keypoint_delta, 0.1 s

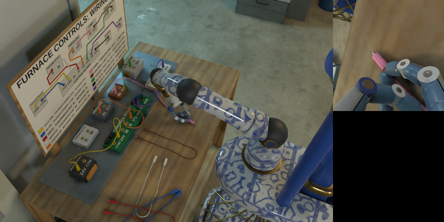R 109 1217 951, 56 72 -41, -57 70 43, 13, tips 0 28 102, 7 0 143, -7 0 143. Base. Camera 2071, 1 77 63, 100 -1 0

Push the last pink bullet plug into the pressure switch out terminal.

R500500500493508505507491495t500500500i489502495m512500494 B500500500
